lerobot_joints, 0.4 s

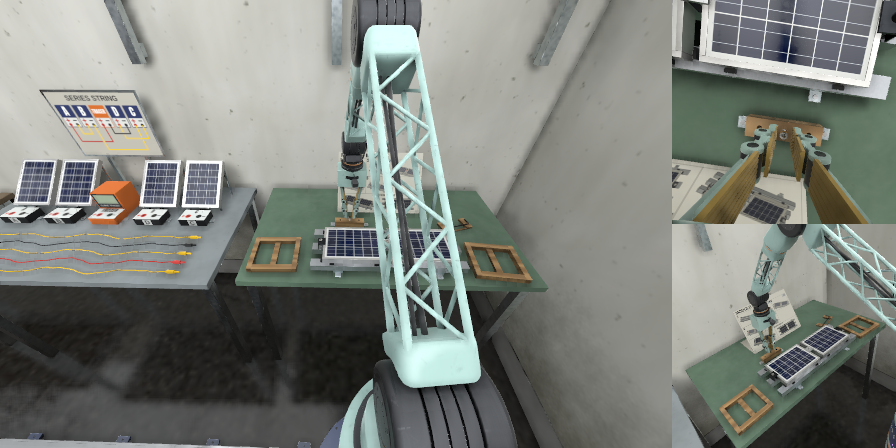R joints 35 49 94 0 37 5, 716 -484 896, 0 0 -100, 65 76 0, 24. Torso joints 166. Base. Camera 45 156 1605, 59 -49 -64, -64 -77 0
{"j1.pos": 35.2, "j2.pos": 49.3, "j3.pos": 93.8, "j4.pos": 0.1, "j5.pos": 36.9, "j6.pos": 5.1, "grip.pos": 13, "t1.pos": 165.7, "forward.pos": 0.0, "left.pos": 0.0, "turn_left.pos": 0.0}

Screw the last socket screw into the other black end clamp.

{"j1.pos": 35.2, "j2.pos": 49.7, "j3.pos": 93.9, "j4.pos": 0.1, "j5.pos": 36.6, "j6.pos": 5.1, "grip.pos": 5, "t1.pos": 165.7, "forward.pos": 0.0, "left.pos": -0.1, "turn_left.pos": 0.0}
